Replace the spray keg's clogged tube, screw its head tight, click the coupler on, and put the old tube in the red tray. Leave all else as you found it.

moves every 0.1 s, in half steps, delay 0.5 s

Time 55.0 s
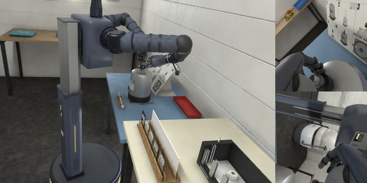C525 R532614606454550573415500447015t515525624i516568625m506543575r490540566l479539559e562553517 L524626644500600500506500400040t513481624i523427626m505426626r490457556l478458551e481551678

L498500500500604500500r500500502e417486549
L498500500498600500500r500500502l500500501
L498500500498598500500e444470519
L500500502498586500500l501500501
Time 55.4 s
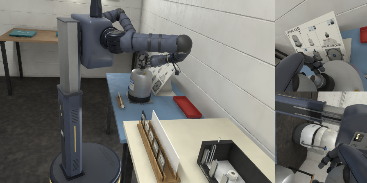C525 R532614606454550573415500447015t515525624i516568625m506543575r490540566l479539559e562553517 L524626644500600500429500430048t515485624i523422626m506422626r490459562l478460556e470545688

L504496502498556500500
L504496500498532498500
L500500500498524500500l500501501
L498500502500522500500
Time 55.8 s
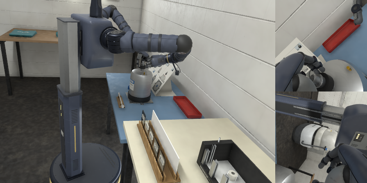C525 R532614606454550573415500447015t515525624i516568625m506543575r490540566l479539559e562553517 L523626643500600501400500491049t515485624i523422626m506421626r490460565l478460558e454541698

L498500500500522500500e525450460
L504500500500522500500e516474478
L506498500500522500500e484542530
L500500500500524500500
